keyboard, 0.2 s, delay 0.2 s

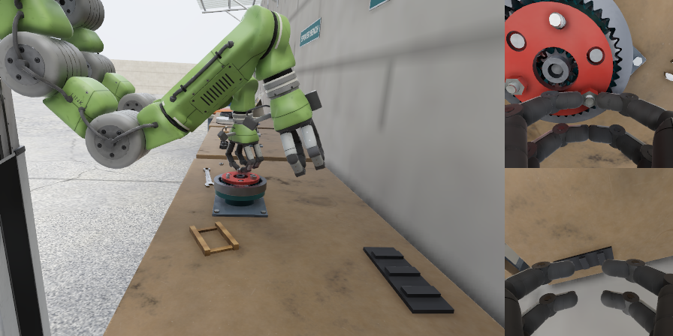R 120 148 562, 42 91 0, 18 -8 98, 25, tips 18 -21 131, 18 21 130, -18 20 131, -18 -20 131. L -11 258 925, 7 99 7, -67 0 74, 11, tips 18 14 130, 18 -14 130, -18 -6 127, -18 7 127. Base. Camera 346, 1 26 97, 100 -5 0

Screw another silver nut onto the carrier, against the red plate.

L> s8 e25 x11 thumb 0 2 1 index 0 -4 2 middle 0 -2 2 ring 0 2 1
